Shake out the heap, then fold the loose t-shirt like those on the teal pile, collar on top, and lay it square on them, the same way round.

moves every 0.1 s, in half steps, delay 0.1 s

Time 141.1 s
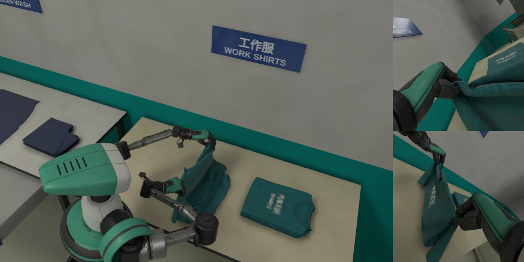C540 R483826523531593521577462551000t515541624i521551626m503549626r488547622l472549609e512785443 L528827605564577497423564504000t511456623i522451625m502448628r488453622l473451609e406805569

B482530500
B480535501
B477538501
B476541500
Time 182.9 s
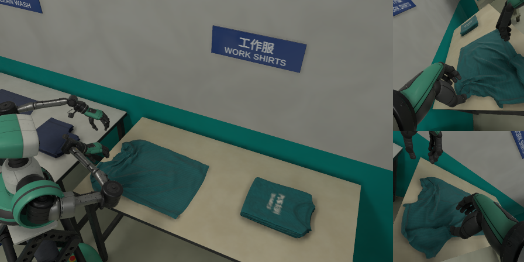C540 R377824577513598511576483563047t515516624i521578625m504578626r487578622l472580609e409801496 L368820631517598498402517508041t515481625i521426625m504426625r487426622l472423609e255780614

B501483515
L505498495 B502476521
B503470528
B504464534
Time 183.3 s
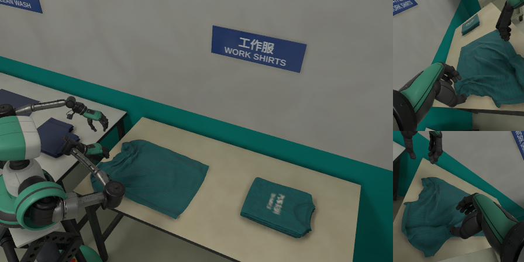C540 R377825575513598512573483566047t515516624i521578625m504578626r487578622l472580609e413801495 L367820628518598499402518504041t515481625i521426625m504426625r487426622l472423609e255780607

B504458539
B505452545
B506447550
B507442553
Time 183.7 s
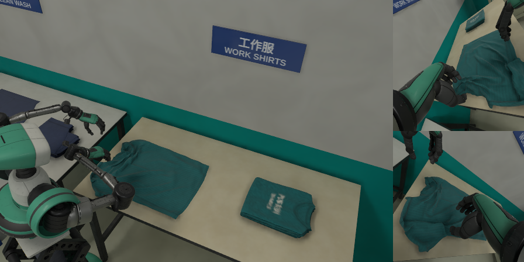C540 R380824569512598513565482574047t515516624i521578625m504578626r487578622l472580609e425801494 L363820620518598501402518493041t515481625i521426625m504426625r487426622l472423609e255780586

B508438557
B508435561
B509433563
B509430564
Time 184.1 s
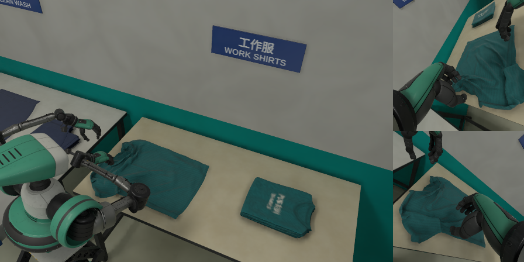C540 R386824560509598515552482584047t515516624i521578625m504578626r487578622l472580609e442801494 L361820608517598504404518477041t515481625i521426625m504426625r487426622l472423609e259780557

B509429566
B509429567
B510429567
B509429566
